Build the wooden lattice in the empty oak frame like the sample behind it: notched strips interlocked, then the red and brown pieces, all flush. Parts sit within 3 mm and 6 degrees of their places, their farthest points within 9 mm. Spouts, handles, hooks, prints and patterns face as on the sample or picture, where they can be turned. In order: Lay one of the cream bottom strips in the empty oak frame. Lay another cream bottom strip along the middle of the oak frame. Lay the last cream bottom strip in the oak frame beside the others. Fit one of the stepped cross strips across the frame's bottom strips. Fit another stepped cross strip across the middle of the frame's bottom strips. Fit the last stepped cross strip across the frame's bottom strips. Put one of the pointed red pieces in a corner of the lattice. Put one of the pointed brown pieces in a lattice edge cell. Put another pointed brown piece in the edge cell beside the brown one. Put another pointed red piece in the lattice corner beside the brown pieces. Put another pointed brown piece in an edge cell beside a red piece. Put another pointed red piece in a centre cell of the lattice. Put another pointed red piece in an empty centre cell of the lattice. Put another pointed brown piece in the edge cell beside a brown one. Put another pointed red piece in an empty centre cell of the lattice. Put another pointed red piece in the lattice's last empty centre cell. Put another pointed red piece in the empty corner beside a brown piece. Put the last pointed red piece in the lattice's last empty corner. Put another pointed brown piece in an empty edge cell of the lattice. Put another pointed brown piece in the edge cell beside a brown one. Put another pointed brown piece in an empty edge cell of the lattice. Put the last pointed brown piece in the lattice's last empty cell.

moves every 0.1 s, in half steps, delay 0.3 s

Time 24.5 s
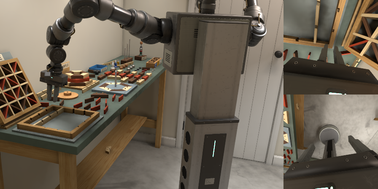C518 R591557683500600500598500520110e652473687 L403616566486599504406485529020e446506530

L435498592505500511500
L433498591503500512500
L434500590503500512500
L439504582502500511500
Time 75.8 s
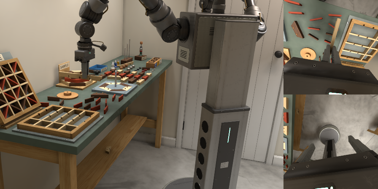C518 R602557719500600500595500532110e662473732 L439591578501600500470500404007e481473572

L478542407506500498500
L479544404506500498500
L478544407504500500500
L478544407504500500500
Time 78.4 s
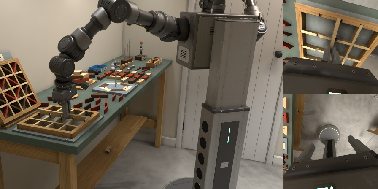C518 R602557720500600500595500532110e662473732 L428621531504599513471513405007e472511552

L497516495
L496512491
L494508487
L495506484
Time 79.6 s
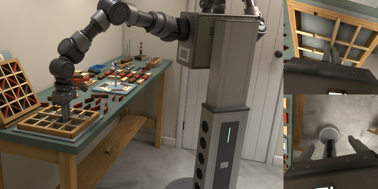C518 R602558720500600500595500532110e662473732 L428624529503600507470508405007e471514553

L501514502497500499500
L501516502
L501516502
L500514500500500500500
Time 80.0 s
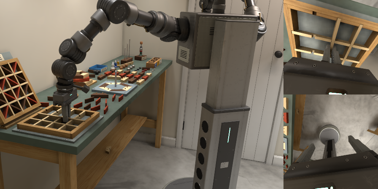C518 R602557720500600500595500532110e662473732 L428625529501600503470503405007e471512553

hold
L499514503
L499514503
hold
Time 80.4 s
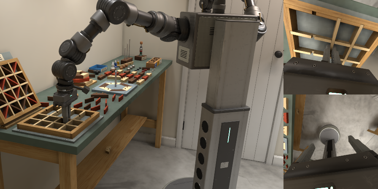C518 R602557720500600500595500532110e662473732 L428626529501600502470503405007e470513553

hold
L497502499500500500500 B500500500
hold
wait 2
L500500500
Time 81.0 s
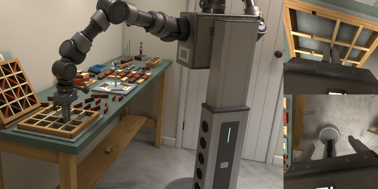C518 R602557720500600500595500532110e662473732 L428626529501600502470502405007e470513554

hold
hold
hold
L500500500500500500513
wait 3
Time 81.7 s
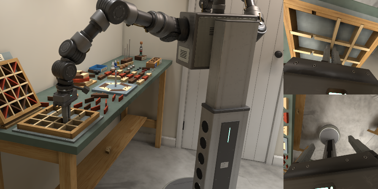C518 R602557720500600500595500532110e662473732 L428626529501600502470503405007e471513553

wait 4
L500498500
L501478502
L500454504500502500500
L500444514500520500500
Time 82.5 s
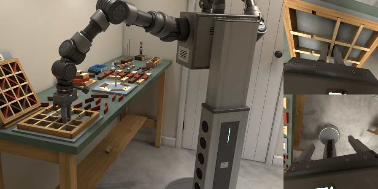C518 R602557720500600500595500532110e662473732 L428626529501600502470503405020e471513554

L496450527500542500495
L495464532501564502500
L493476533500578500500
L492484536500584500500
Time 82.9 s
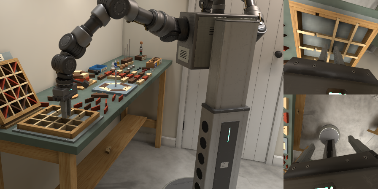C518 R602557720500600500595500532110e662473732 L428619530501600502466502406020e472507555

L492484539500586500500
L493484540500586500500
L492484543500588500500
L492484543502586499500e478478550
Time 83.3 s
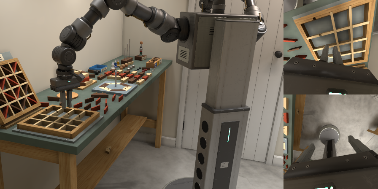C518 R602557720500600500595500532110e662473732 L426613537502600501424502435015e469499562

L491484541502586499500e480478551
L493484540501588502500e484480549
L493484540501586502500
L493482540501586502500
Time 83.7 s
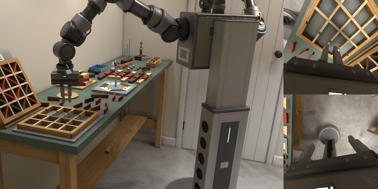C518 R602557720500600500595500532110e662473732 L425610545502600500400502490015e464494571

L491482541500586500500
L491482541500586500500
L491484541500586500500
L491484541500586500500
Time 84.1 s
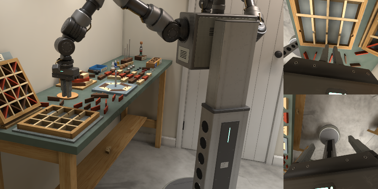C518 R602557720500600500595500532110e662473732 L423607554502600499413502550015e461490581

L491482541502586499500
L492482543502586499500
L493484540502586499500
L493484540502588499500
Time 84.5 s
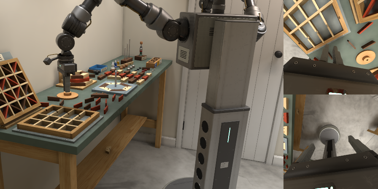C518 R602557720500600500595500532110e662473732 L421603562501600498457502590015e459487591

L491482541502588499500
L492482543503586501500
L493484540501586502500e494494549
L493486538500586500500e494498549
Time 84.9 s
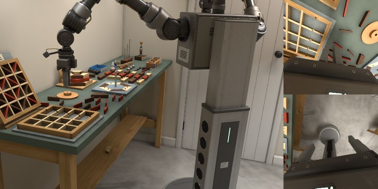C518 R602557720500600500595500532110e662473732 L419600570501600499517501598015e458485600

L495488532502586499500e494502542
L496490527502580499500
L496490519500572500500
L497492521500546500500
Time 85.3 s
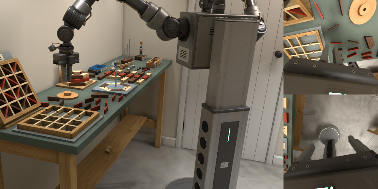C518 R602557720500600500595500532110e662473732 L418597579500600499571501570015e457483610

L496492524502520499500
L496494519
L498496508500500500500
hold
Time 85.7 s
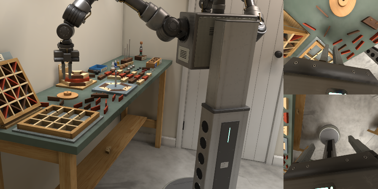C518 R602557720500600500595500532110e662473732 L417595584500600499596500529015e456484616

hold
hold
B503500495
B507500485
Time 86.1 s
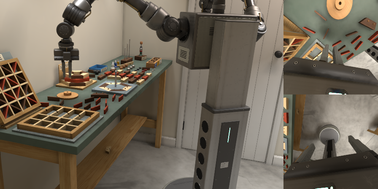C518 R602557720500600500595500532110e662473732 L416594586500600500596500527015e457483618

B512500474
L500498507 B517499465
R503502505 B523499455
L502498506 B526499448
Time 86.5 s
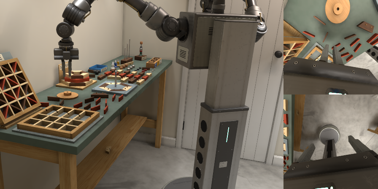C518 R604557721500600500596500529110e664473732 L414594593500600500597500524015e456483622

L502498503 B530499440
L502500503 B533498433
B535498427
L502498503 B536498423
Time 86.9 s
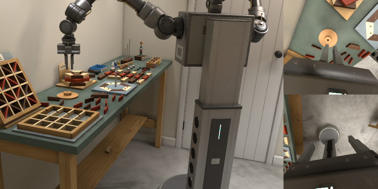C518 R616557730500600500599500514110e676473731 L409594633500600500600500509015e455483651

B537497422
R504500500 B536497422
B535497426
B533498430
